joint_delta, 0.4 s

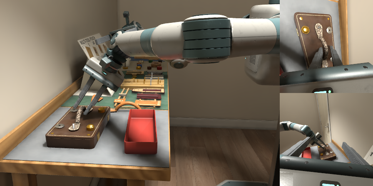R joints 56 29 -35 94 -74 51 -24, 711 -15 282, 24 97 -7, 93 -25 -26, 128. L joints 94 49 -100 103 -121 68 -25, 749 311 79, 56 7 -83, 83 3 56, 30. Torso joints 610. Base. Camera 456 1162 398, 11 -95 -29, -99 -11 0

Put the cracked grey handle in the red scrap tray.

L494497499491497492495500 B500500500
